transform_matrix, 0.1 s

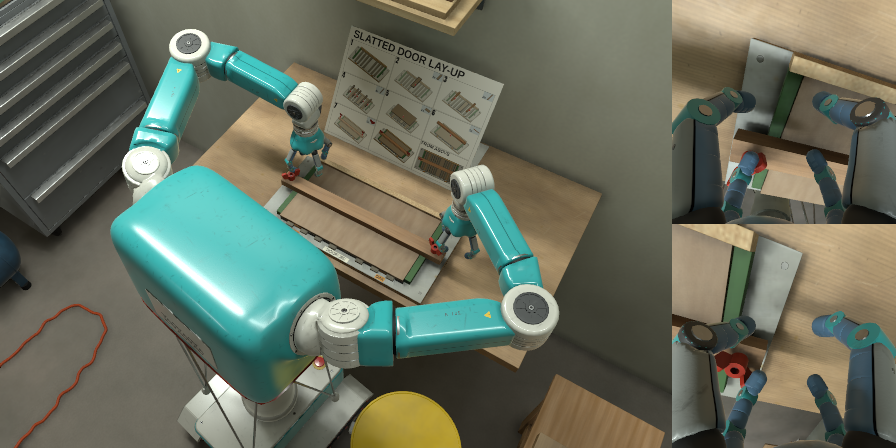R 448 -277 882, -1 -2 -100, -30 -95 2, 66, tips 0 -40 123, 39 0 123, 0 40 123, -32 0 122. L 407 146 879, 1 1 -100, 94 -33 1, 69, tips 0 40 123, 39 0 123, 0 -43 123, -39 0 123. Base. Camera -228 -538 2005, 40 38 -84, 66 -75 -3
right matrix: 0.953 -0.304 -0.006 0.448 -0.304 -0.953 -0.015 -0.277 -0.001 0.016 -1.000 0.882; gripper: 0.066; thumb: 0.000 -0.040 0.123; index: 0.039 0.000 0.123; middle: 0.000 0.040 0.123; ring: -0.032 0.000 0.122
left matrix: 0.334 0.942 0.009 0.407 0.942 -0.334 0.007 0.146 0.010 0.006 -1.000 0.879; gripper: 0.069; thumb: 0.000 0.040 0.123; index: 0.039 0.000 0.123; middle: 0.000 -0.043 0.123; ring: -0.039 0.000 0.123
base: 0.000 0.000 0.000

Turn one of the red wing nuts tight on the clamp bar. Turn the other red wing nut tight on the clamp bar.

right matrix: 0.965 -0.262 -0.006 0.432 -0.262 -0.965 -0.015 -0.268 -0.002 0.016 -1.000 0.880; thumb: 0.000 -0.039 0.123; middle: 0.000 0.041 0.123; ring: -0.037 0.000 0.123
left matrix: 0.291 0.957 0.015 0.396 0.957 -0.291 0.004 0.131 0.009 0.013 -1.000 0.880; gripper: 0.062; index: 0.040 0.000 0.123; middle: 0.000 -0.036 0.123; ring: -0.040 0.000 0.123
